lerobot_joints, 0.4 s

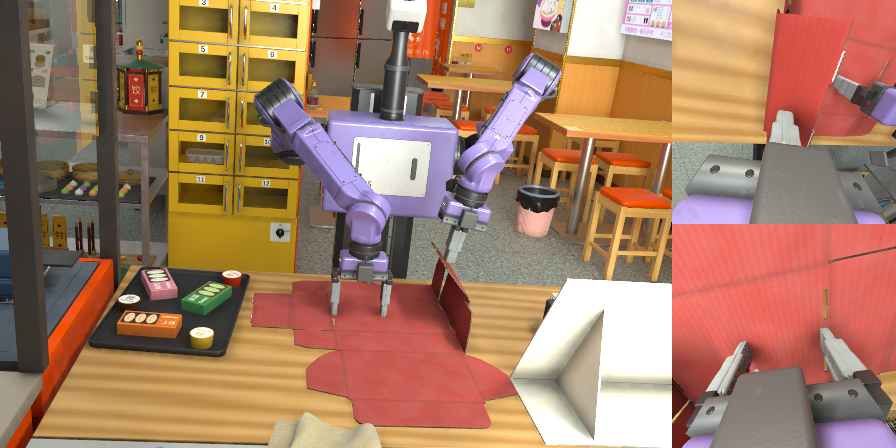R joints 123 11 39 89 -30 -65 63, 528 -87 15, 0 0 -100, 4 -100 0, 94. L joints 149 14 28 103 -4 -61 49, 485 102 129, 0 -17 -98, 3 -98 17, 0. Torso joints 623. Base. Camera 1853 -228 650, -95 6 -32, 3 100 8
{"right_j1.pos": 123.5, "right_j2.pos": 11.4, "right_j3.pos": 38.9, "right_j4.pos": 89.0, "right_j5.pos": -30.3, "right_j6.pos": -64.7, "right_j7.pos": 63.3, "right_grip.pos": 100, "left_j1.pos": 149.2, "left_j2.pos": 14.0, "left_j3.pos": 28.4, "left_j4.pos": 103.0, "left_j5.pos": -3.7, "left_j6.pos": -61.3, "left_j7.pos": 49.2, "left_grip.pos": 0, "t1.pos": 623.0, "forward.pos": 0.0, "left.pos": 0.0, "turn_left.pos": 0.0}

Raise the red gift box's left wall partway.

{"right_j1.pos": 123.8, "right_j2.pos": 16.8, "right_j3.pos": 38.4, "right_j4.pos": 84.2, "right_j5.pos": -27.7, "right_j6.pos": -71.2, "right_j7.pos": 57.7, "right_grip.pos": 19, "left_j1.pos": 146.8, "left_j2.pos": 8.7, "left_j3.pos": 32.1, "left_j4.pos": 92.9, "left_j5.pos": -2.6, "left_j6.pos": -73.6, "left_j7.pos": 46.0, "left_grip.pos": 75, "t1.pos": 622.7, "forward.pos": 0.0, "left.pos": 0.0, "turn_left.pos": 0.0}
